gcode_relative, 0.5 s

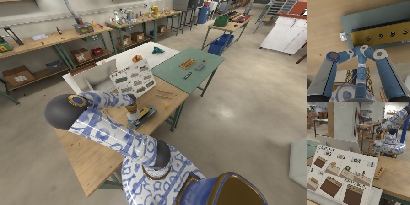R 361 -99 71, 1 0 -100, -66 -75 -1, 5, tips 0 -10 146, 8 -9 140, 9 4 136. Base. Camera -6 97 760, 44 -48 -76, -74 -68 0

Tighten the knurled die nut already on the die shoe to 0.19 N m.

G91 G1 X-0.2 Y-0.7 Z2.1 A0.0 B0.0 C0.0 S27.6
M100 (thumb) 0.0 -40.8 17.3
M100 (index) 40.3 20.2 23.1
M100 (middle) -37.1 24.4 21.2
M100 (base) 0.2 -0.3 -0.1
